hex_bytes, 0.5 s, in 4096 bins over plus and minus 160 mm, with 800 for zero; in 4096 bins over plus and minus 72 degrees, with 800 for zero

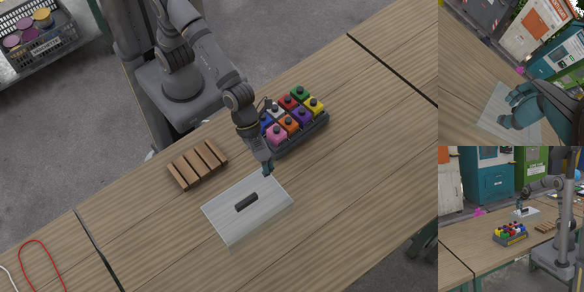R 4 1144 622, 0 100 1, 37 1 -93, 28, tips 13 19 105, 20 60 106, 6 60 106. Base. Camera 1285, -9 85 51, 99 10 0

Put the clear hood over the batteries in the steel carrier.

4DBA159077FC80470EA69800800800800800800800800800800800800
